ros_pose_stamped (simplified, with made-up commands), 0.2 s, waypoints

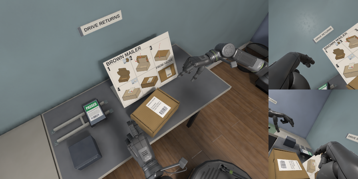R 584 -184 1012, 21 60 -77, 50 61 61, 61, tips 15 -5 124, 15 99 126, 6 43 74, -10 40 66, -22 39 60. L 605 198 1018, 71 -29 -64, -60 23 -77, 88, tips 15 4 124, 24 -99 126, 7 -98 126, -10 -40 66, -21 -39 59. Base. Camera 435 330 1644, 41 -39 -82, -77 -64 -8
right_pose: {position: {x: 0.5837, y: -0.1835, z: 1.0120}, orientation: {x: 0.285, y: 0.898, z: 0.335, w: 0.012}}
right_gripper: {position: 0.0609}
right_thumb: {thumb_x: 0.0148, thumb_y: -0.0049, thumb_z: 0.1244}
right_index: {index_x: 0.0152, index_y: 0.0986, index_z: 0.1256}
right_middle: {middle_x: 0.0061, middle_y: 0.0434, middle_z: 0.0741}
right_ring: {ring_x: -0.0097, ring_y: 0.0400, ring_z: 0.0660}
right_little: {little_x: -0.0217, little_y: 0.0392, little_z: 0.0596}
left_pose: {position: {x: 0.6055, y: 0.1978, z: 1.0179}, orientation: {x: -0.508, y: 0.749, z: -0.353, w: 0.236}}
left_gripper: {position: 0.0879}
left_thumb: {thumb_x: 0.0147, thumb_y: 0.0044, thumb_z: 0.1243}
left_index: {index_x: 0.0238, index_y: -0.0988, index_z: 0.1259}
left_middle: {middle_x: 0.0067, middle_y: -0.0983, middle_z: 0.1255}
left_ring: {ring_x: -0.0097, ring_y: -0.0404, ring_z: 0.0660}
left_little: {little_x: -0.0210, little_y: -0.0394, little_z: 0.0594}
base: {forward: 0.0000, left: 0.0000, turn_left: 0.000}

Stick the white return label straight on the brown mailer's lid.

finished: true
